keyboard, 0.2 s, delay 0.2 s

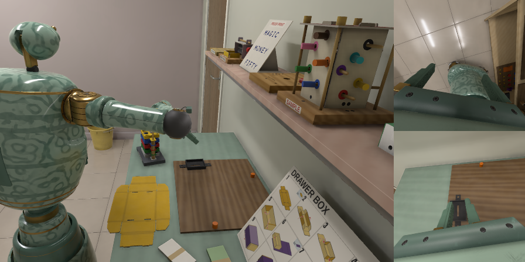R 10 517 1103, 66 71 24, 34 0 -94, 27. L -626 757 1297, 0 100 0, 92 0 -38, 110. Base. Camera 1482, 2 40 92, 100 -4 0

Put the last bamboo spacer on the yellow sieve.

R> d33 f9 s33 e5 z3
